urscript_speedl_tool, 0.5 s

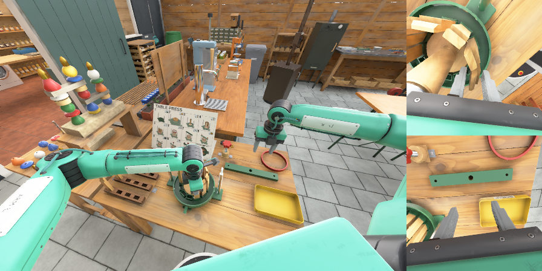R 277 474 422, 0 100 0, 98 0 -18, 60. L -35 565 282, 1 100 0, 23 0 -97, 27. Base. Camera 695, 0 67 74, 100 0 0

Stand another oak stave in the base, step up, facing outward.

speedl(in_tool([0.000, 0.000, 0.000, 0.00, 0.00, 0.00]), a=5) # right
rq_move(115) # right
speedl(in_tool([-0.009, -0.004, -0.080, 0.00, 0.00, 0.00]), a=5) # left
rq_move(192) # left
set_base([0.000, 0.000, 0.000])
